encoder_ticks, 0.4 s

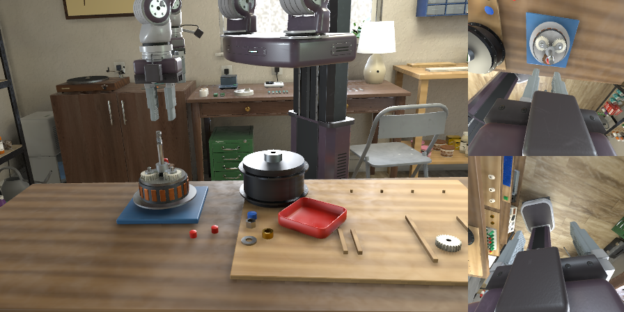R joints -9 6 37 121 0 16 9, 317 -149 247, 0 0 -100, 0 -100 0, 94. L joints 6 27 40 77 -1 36 51, 479 232 219, 0 1 -100, 83 -56 0, 28. Torso joints 867. Base. Camera 726 1093 412, -41 -85 -32, -89 45 -4
1946,2115,2469,3423,2046,2234,2152,94,2113,2357,2505,2920,2040,2456,2625,28,867,0,0,2048

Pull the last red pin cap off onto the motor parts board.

1947,2114,2470,3424,2048,2233,2148,94,2093,2490,2527,2849,2050,2378,2677,28,867,0,0,2048
